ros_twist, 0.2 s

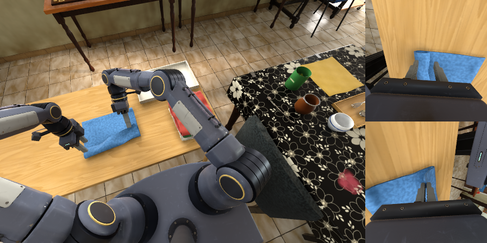R 457 103 40, -64 4 -77, -77 -1 64, 4. L 411 301 54, -14 -4 -99, 99 2 -15, 40. Base. Camera 35 -20 726, 45 -16 -88, -33 -94 0

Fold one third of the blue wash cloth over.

right_twist: {linear: {x: 0.000, y: 0.000, z: 0.000}, angular: {x: 0.00, y: 0.00, z: 0.00}}
right_gripper: {position: 0.006}
left_twist: {linear: {x: -0.013, y: -0.002, z: -0.021}, angular: {x: 0.04, y: -0.38, z: -0.01}}
left_gripper: {position: 0.040}
cmd_vel: {linear: {x: 0.000, y: 0.000}, angular: {z: 0.00}}
